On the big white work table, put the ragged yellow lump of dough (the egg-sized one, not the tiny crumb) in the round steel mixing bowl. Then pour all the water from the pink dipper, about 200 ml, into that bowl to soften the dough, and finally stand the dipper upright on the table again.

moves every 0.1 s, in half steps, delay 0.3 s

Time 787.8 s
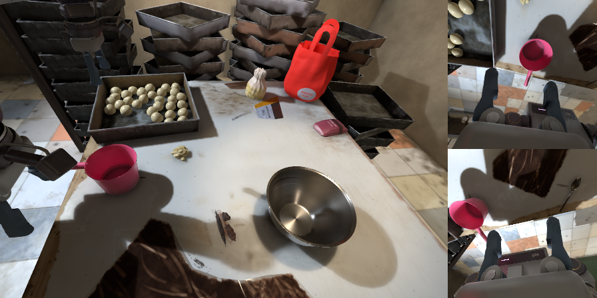C546 R437572287500600500516500401072e387529259 L425568375500600500516500401072e368527364

hold
B499503498
B498511492
B497523485
B495536477
B494546470
B493555464
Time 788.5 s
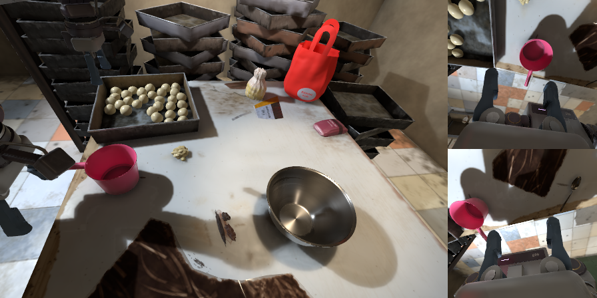C546 R436572288500600500515500401072e386529260 L425568376500600500514500401072e368527365

B492562459
B491567456
B491569454
B492569454
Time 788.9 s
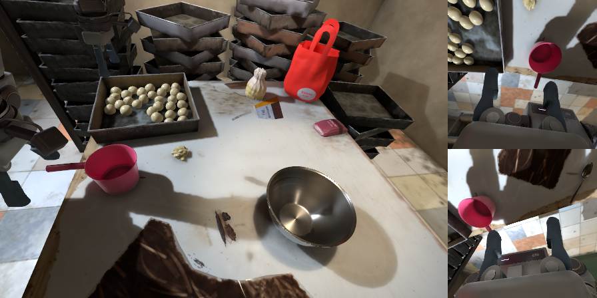C546 R430572299500600500506500400072e378529273 L426568388500600500506500400072e369527380

B492567456
B492563459
B493557462
B494549467
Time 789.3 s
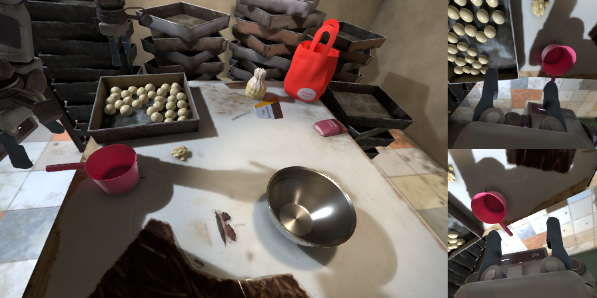C546 R422572316500600500493500400072e367529297 L430568404500600500493500400072e372527404

B495539474
B496527482
B498515490
hold
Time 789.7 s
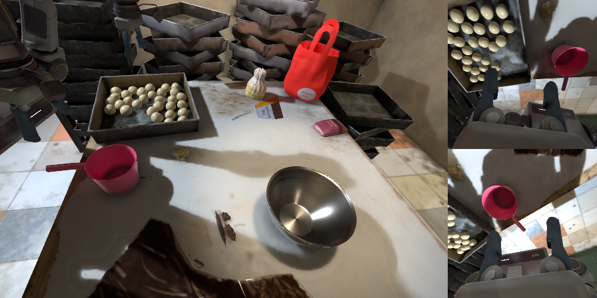C546 R418572330500600500483500402072e361529318 L435568417500600500482500402072e378527423

hold
hold
hold
hold
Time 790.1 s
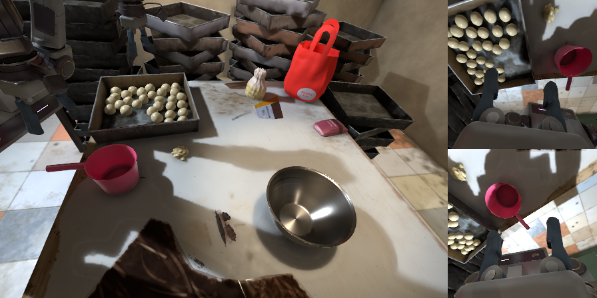C546 R417572333500600500480500402072e360529325 L437568420500600500480500402072e380527430

hold
hold
R498508500506498500500 L504508496
R494516502512498499500 L511518491
R488530501524496500500e506504384 L517534481500502500500e511504459
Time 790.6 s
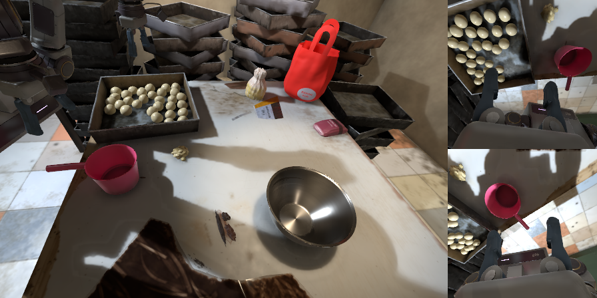C546 R417572333500600500480500402072e360529324 L436568420500600500480500402072e380527429

R482538501534494498500e503518346 L524544474e512506447
R478546502542492497500e501538326 L530556470500502500500e514510441
R474550504546492495500 L537562467500502500500e518514445
R474550504548492496500 L541566465500504500500
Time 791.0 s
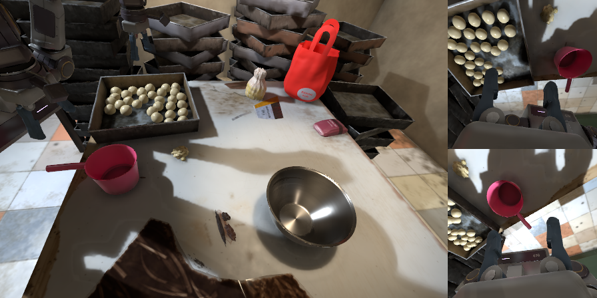C546 R416575333500600508481508402072e361529316 L438571418500600500480500402072e381528426

R474550504550492496500 L541568463
R474550504550492496500 L541570463500504500500
R474552504550492496500 L539570463
R474554504550492496500 L539570463500504500500
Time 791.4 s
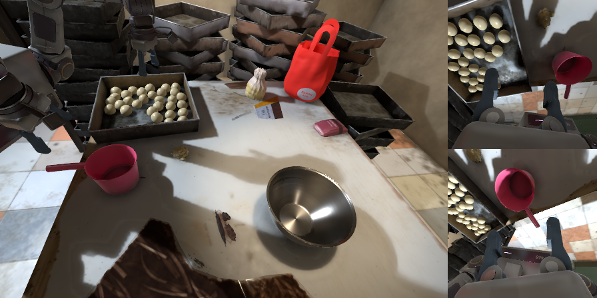C546 R412583334501594533487533406072e361536288 L444582413499600500478500402072e384530418

R474554502550492498500 L541570463
R472554502550492498500 L541570461500504500500
R472552502548490498500 L541570461
R472552502548490496500 L541572461500504498500
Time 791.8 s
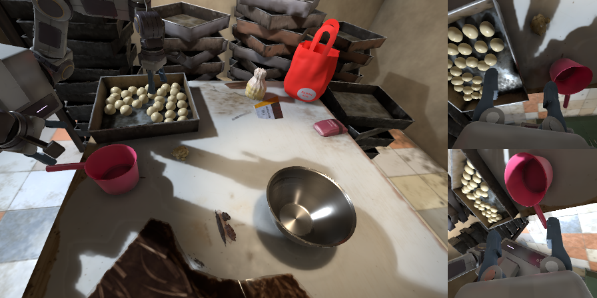C546 R408592334501582558492558419072e359552269 L451593406498600500476500403072e391535411

R472552502548490496500 L539572463
R472556500550492498500 L539572463500504500500
R472560500550492498500 L539572463
R472568500548492498500 L537574465
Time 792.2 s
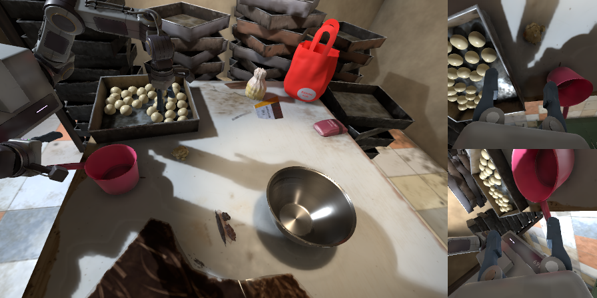C546 R403601335499563578497578437072e353568258 L458605400498600500474500403072e398542408

R474576500548492496500 L534574468500502498500
R474592500544492497500 L526570476
R478602498538492497500 L519564481
R484596499526496498500 L513552489
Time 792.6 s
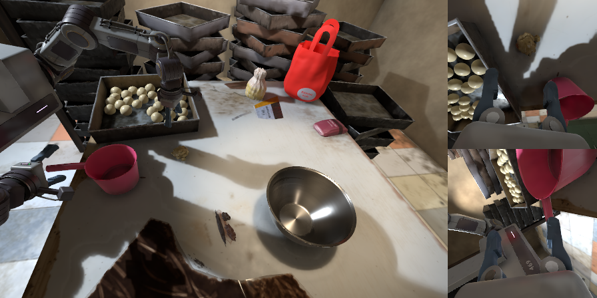C546 R399611335496538592501592462072e347580254 L464617394497600501473500404072e405550406

R492578499514498499500 L508538495
R496546500 L502522498
R498522500 L500510498
R500506500500500500500
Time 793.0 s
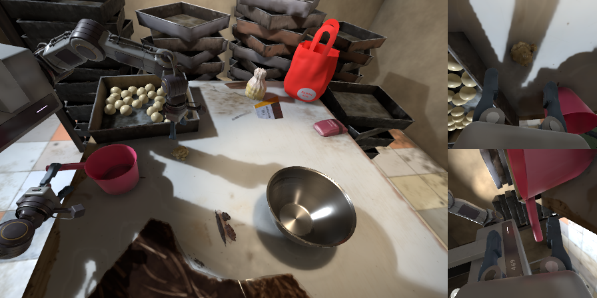C546 R396627335493518598503598482072e347588253 L467627392498600501472500404072e409558404

R500502500
hold
hold
R499500512500498500482 L498516502
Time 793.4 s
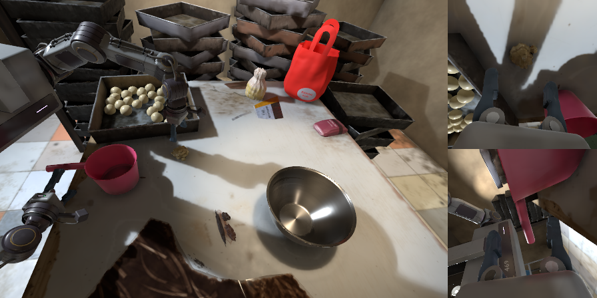C546 R395631335493517598503599483072e349590254 L467629391498600501472500404072e410559404

R498502526 L496536502
R497506544500496500500 L492564503500500502500
R494508558500496500500 L490582505
R493510564 L490594503
R493510566500498500500e539516515 L492592503
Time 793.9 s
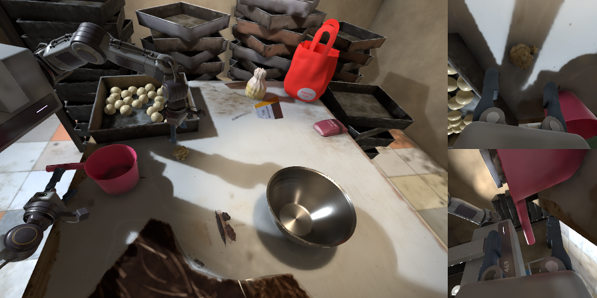C546 R395631336492517598504599483071e350590254 L467632391498600501472500404072e410560403

R494508558e533520514 L494584502
R496508550 L496572502
R497506536 L498554500
R498504524 L500536500
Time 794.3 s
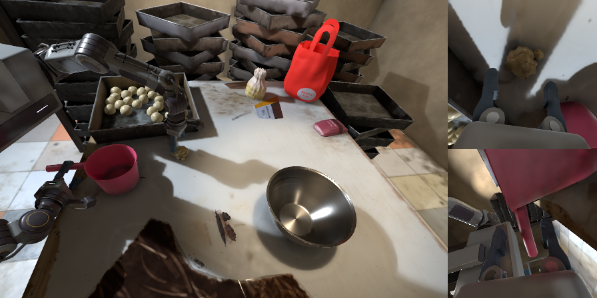C546 R394632345490517598504599483054e357592256 L466644392497600501472500404072e412566400

L500518500
L500508500
hold
hold
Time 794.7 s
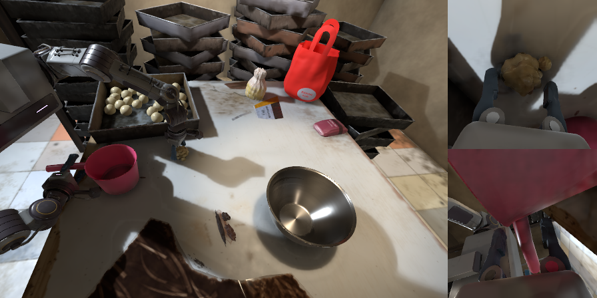C546 R394634353490517598504599483054e361594258 L465656392497600501472500404072e413572399

hold
R500500500500500500460 L500500500498500500460
R500500500500500500460 L500500500498500500460
R500500500500500500460 L500500500500500500460
L500500500500500500461
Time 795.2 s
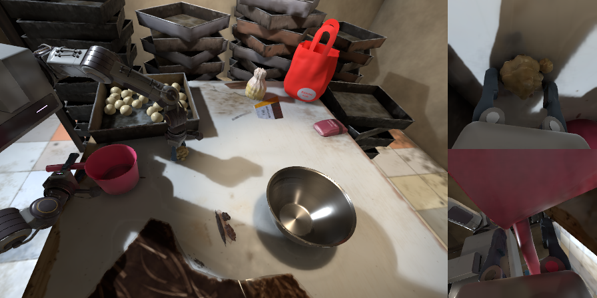C546 R393634354490517598504599484054e361595258 L465657392498600501472500404072e413572399

R500500500500500500460
R500500500500500500460
hold
R500500500
